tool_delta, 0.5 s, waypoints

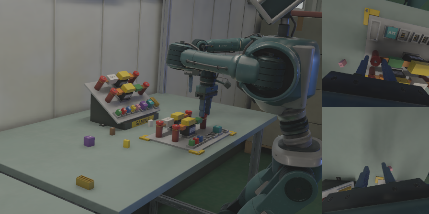R 187 353 1815, 0 100 0, 97 0 -26, 36. L 210 404 1592, -1 100 -1, -58 -1 -82, 37. Base. Camera 480, 2 24 97, 100 -7 0

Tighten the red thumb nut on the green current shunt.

R500500500 L500501500501501375500 B500500500
